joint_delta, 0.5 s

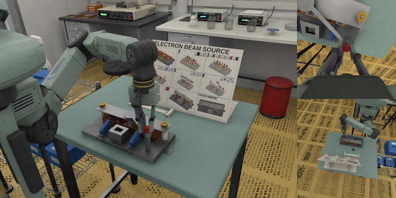R joints -19 112 67 124 59 95 54, 446 -268 126, 0 0 -100, 26 -97 0, 18. Torso joints 617. Base. Camera -97 -651 595, 72 49 -49, 54 -84 -5

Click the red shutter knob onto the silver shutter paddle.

R500500499499499501500511 B500500500
